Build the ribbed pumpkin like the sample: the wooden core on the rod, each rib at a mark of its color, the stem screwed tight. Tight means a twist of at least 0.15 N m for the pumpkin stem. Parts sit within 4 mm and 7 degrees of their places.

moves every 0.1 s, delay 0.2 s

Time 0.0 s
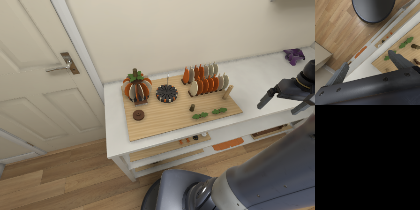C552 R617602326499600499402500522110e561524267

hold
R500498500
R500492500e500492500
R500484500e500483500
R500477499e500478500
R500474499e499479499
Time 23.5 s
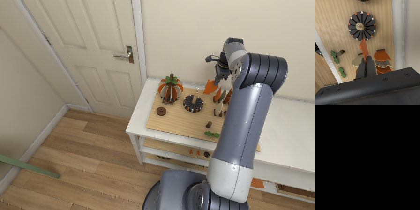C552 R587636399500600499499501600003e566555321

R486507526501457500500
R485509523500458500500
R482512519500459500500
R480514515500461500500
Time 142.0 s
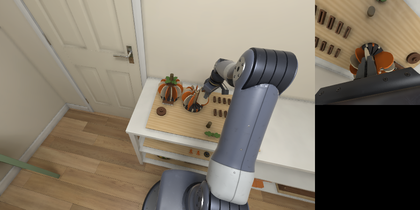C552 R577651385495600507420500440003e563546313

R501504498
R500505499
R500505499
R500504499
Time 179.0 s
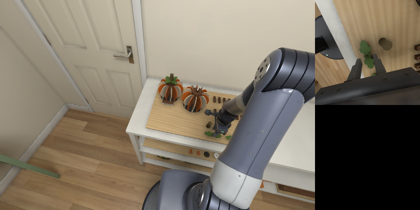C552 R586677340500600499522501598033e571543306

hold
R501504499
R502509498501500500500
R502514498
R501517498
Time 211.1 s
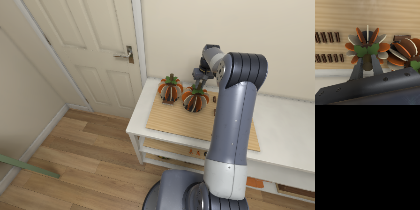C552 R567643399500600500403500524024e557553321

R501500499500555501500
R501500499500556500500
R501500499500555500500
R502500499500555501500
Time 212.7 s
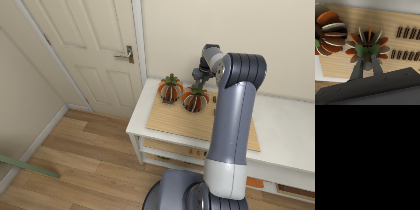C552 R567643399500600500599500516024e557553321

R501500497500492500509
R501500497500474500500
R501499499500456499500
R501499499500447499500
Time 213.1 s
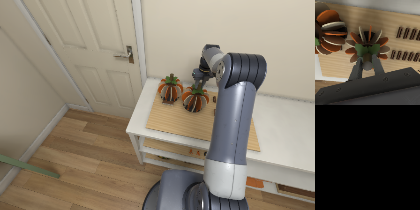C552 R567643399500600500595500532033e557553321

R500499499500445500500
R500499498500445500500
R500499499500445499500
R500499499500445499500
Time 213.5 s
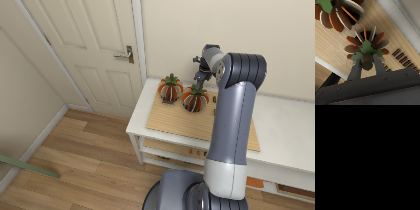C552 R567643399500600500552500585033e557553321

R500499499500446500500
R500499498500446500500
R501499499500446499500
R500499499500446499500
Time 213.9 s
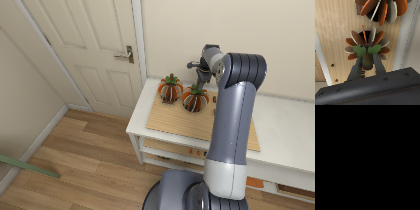C552 R567643399500600500473500596033e557553321

R500499499500446500500
R500499498500446500500
R501499499500445500500
R500499499500446499500
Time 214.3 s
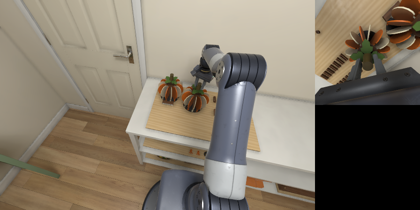C552 R567643399500600500412500547033e557553321

R500499499500447499500
R500499498500447500500
R501499499500446500500
R501499499500446499500
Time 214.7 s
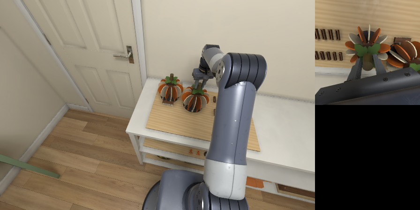C552 R567643399500600500405500469033e557553321

R500499499500446499500
R500499498500445500500
R500499498500445500500
R501499499500447500500
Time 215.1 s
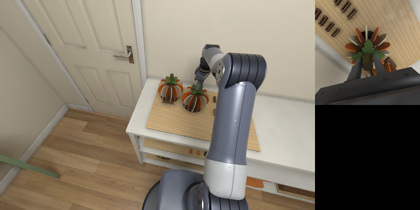C552 R567643399500600500457500410033e557553321

R500499499500446499500
R500499499501446499500
R500499499501446500500
R501499498500446500500
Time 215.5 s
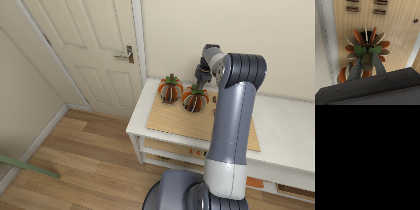C552 R567643399500600500536499407033e556553321

R501499499500450499487
R500499499500470500500
R500499499500491500500
R501499498500501500500
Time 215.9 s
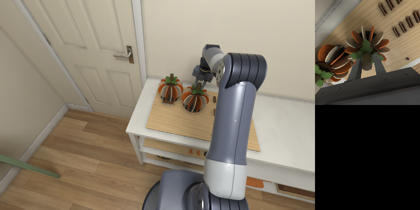C552 R567643399500600500589500455024e557553321

R501499498500503500500
R501499498500503500495
R501499498500507500500
R501499498500525500500
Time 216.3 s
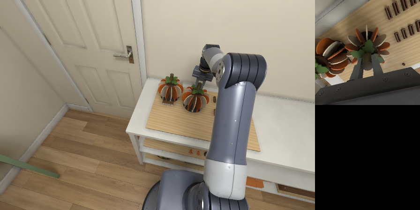C552 R567643399500600500590500456024e557553321

R501499498500543500500
R501499498500553501500
R501499498500556501500
R501499498500555501500
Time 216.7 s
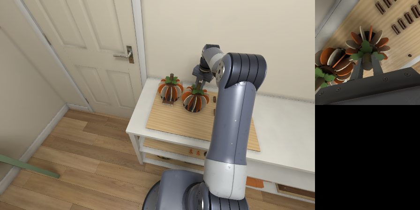C552 R567643399500600500563500422023e557553321

R501499498500555501500
R501499498500556501500
R501499498500555500500
R501499498500555500500
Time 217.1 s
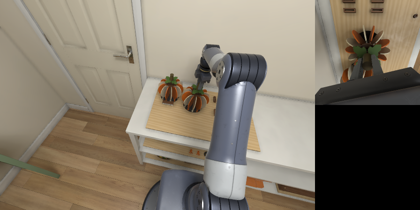C552 R567643399500600500487500401024e557553321

R501499498500556501500
R501499498500555501500
R501499498500556500500
R501499498500555500500
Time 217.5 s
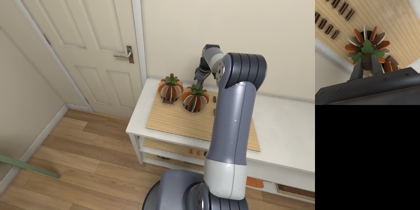C552 R567643399500600500420500440024e557553321

R501499498500555501500
R501499498500556501500
R501500498500556501500
R501500498500556501500
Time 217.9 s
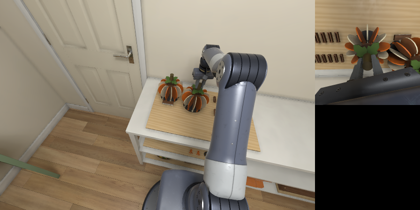C552 R567643399500600500401500516023e557553321

R501500498500555501500
R501500498500555501500
R501500498500555501500
R501500498500555501500
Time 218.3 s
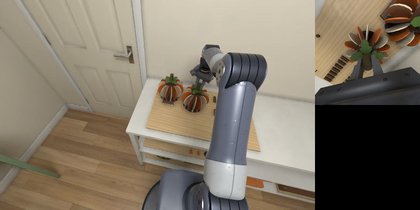C552 R567643399500600500444500583024e557553321

R501500498500556501500
R501500498500555501500
R501500498500555501500
R501500498500555500500
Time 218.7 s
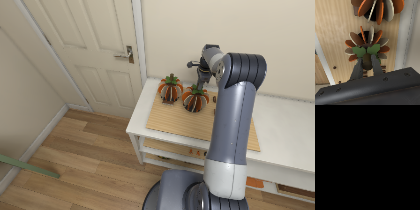C552 R567643399500600500521500598024e557553321

R501500498500556500500
R501500498500556500500
R501500498500552500500
R501500498500533500500
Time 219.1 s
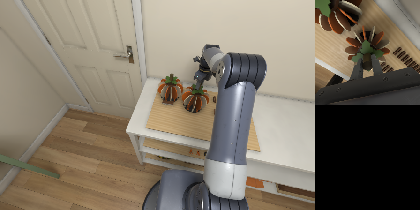C552 R567643399500600500585500553024e557553321

hold
R501499498500503500500
hold
R501499498500500500510
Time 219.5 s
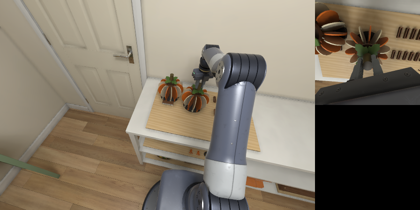C552 R567643399500600500599500517023e557553321

R501499498500498500500
R501499498500493500500
R500500499500475500500
R500500499500457500500
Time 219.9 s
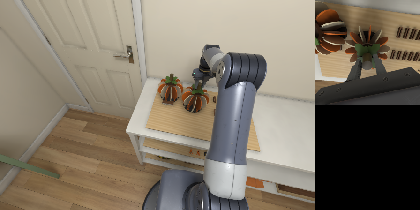C552 R567643399500600500596500527033e557553321

R500499499500449500500
R501499499500447500500
R501499499500445499500
R500499499500445499500
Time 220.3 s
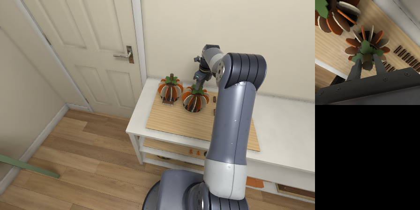C552 R567643399500600500552500586033e557553321

R500499499500446500500
R500499499500445500500
R500499499500446500500
R500499498500445500500
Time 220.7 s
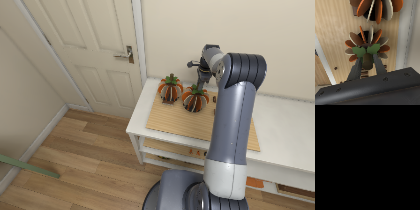C552 R567643399500600500484500599033e557554321

R501499498500446499500
R501499499501446499500
R500499499500445500500
R500499499500446500500
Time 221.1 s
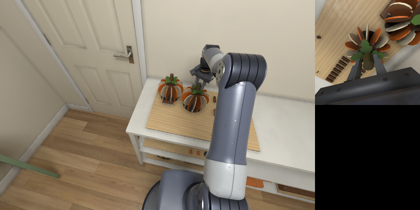C552 R567643399500600500417500556033e557553321

R500499499500446499500
R500499498500446499500
R500499498500446500500
R501499499500445500500
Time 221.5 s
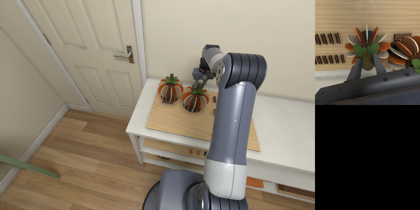C552 R567643399500600500402500479033e557553321

R501499499500445499500
R500499499500446499500
R500499499500445500500
R500500499500446500500
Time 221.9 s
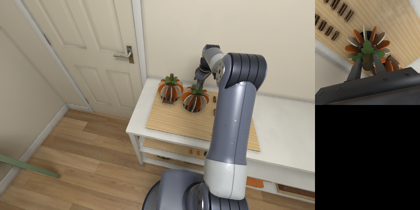C552 R567643399500600500448500415033e557553321

R500500498500445499500
R500499498500446499500
R500498499500446500500
R501499499500445500500
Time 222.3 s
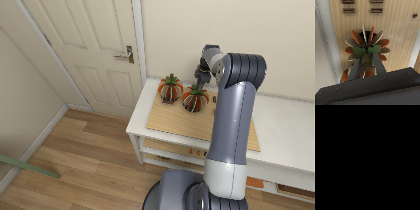C552 R567643399500600499525499403033e557553321

R501500499500446500500
R500499499501450500486
R500499499501469500500
hold
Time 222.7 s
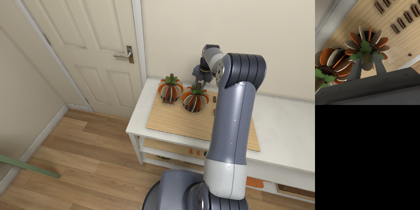C552 R567644399500600500586500449033e557554321

R501499499500501500500
R501499498500503500500
R501499498500503500500
R501499498500506500495
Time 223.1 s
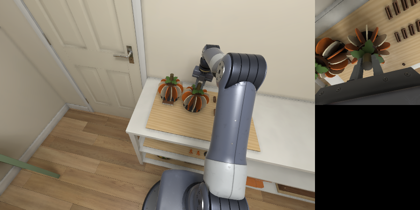C552 R567643399500600500590500456024e557553321

R501499498500524500500
R501499498500544500500
R501499498500553501500
R501499498500554501500
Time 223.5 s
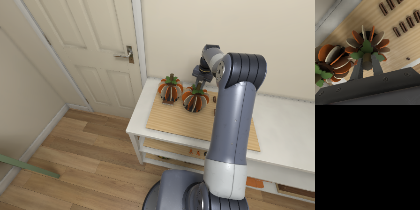C552 R567643399500600500570500428024e557553321

R501499498500555501500
R501499498500555501500
R501499498500556501500
R501499498500555501500
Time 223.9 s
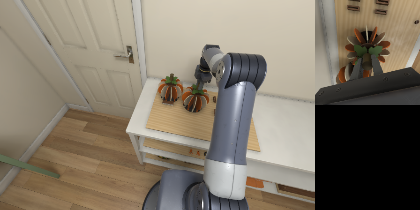C552 R567643399500600500497500400024e557553321

R501499498500555500500
R501499498500555500500
R501499498500555501500
R501499498500554501500
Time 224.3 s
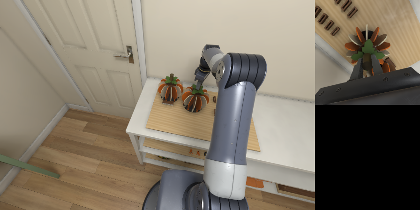C552 R567643399500600500426500433024e557553321

R501499498500555500500
R501499498500556500500
R501499498500555501500
R501499498500554501500
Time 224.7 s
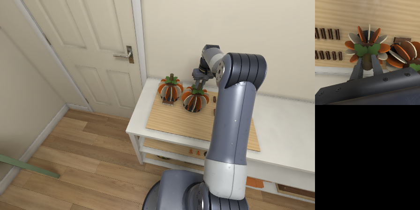C552 R567643399500600500400500508024e557553321

R501499498500555501500
R501499498500555501500
R501499498500556501500
R501499498500555501500
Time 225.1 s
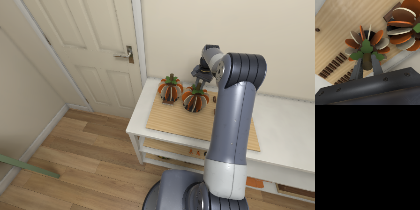C552 R567644399501600500444500583024e557553321

R501499498500555501500
R501499498501555501500
R501499498501555501500
R501499498500555501500
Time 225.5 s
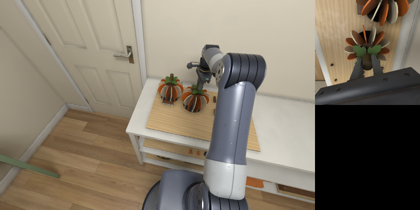C552 R567644399500600500511500599024e557553321

R501499498500555501500
R501499498500555500500
R501499498500556500500
R501499498500552500500
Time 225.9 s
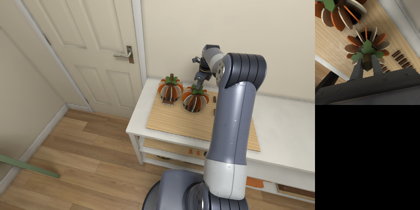C552 R567644399500600500579500561024e557553321

R501499498500533500500
hold
hold
hold
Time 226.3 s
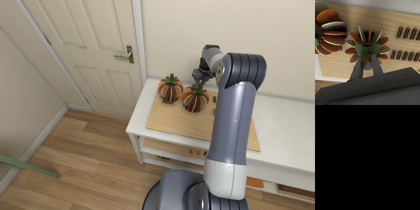C552 R567644399500600500599500517024e557553321

R501499498500498500510
R501499498500493500509
R500499499500475500500
R500499500500456500500
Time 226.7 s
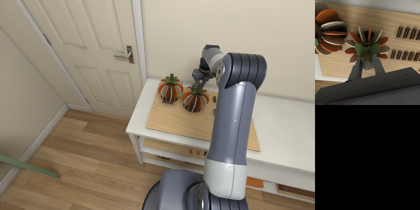C552 R567644399500600500597500525033e557553321

R500500499500447499500
R500500499500446499500
R500499499500446500500
R501499499500445500500
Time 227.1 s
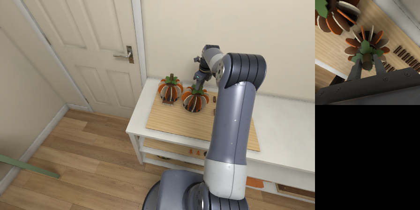C552 R567644399501600500560500580033e556553321

R501499499500446500500
R500499499500446499500
R500499498500446499500
R500499498500445500500
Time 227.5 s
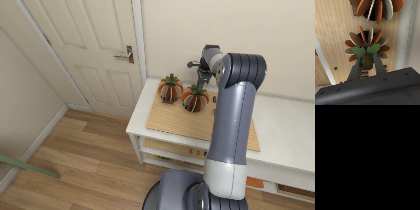C552 R567644399500600500484500599033e557554321

R500499499500445500500
R501499499500446500500
R500499499500445500500
R500499499500445499500
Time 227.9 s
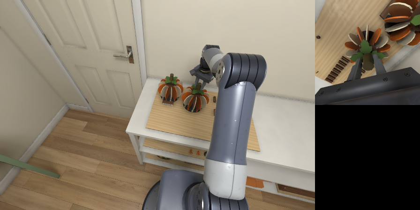C552 R567644399500600500417500556033e557553321

R500499499500445499500
R500499498500446500500
R501499498500446500500
R501499499500446500500
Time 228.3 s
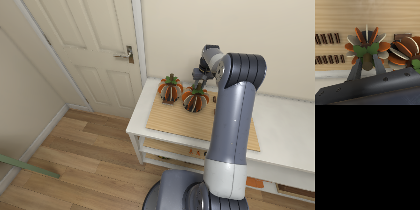C552 R567644399500600500402500479033e557554321

R500499499500446499500
R500499499501446499500
R500499499501445500500
R501499499500445500500
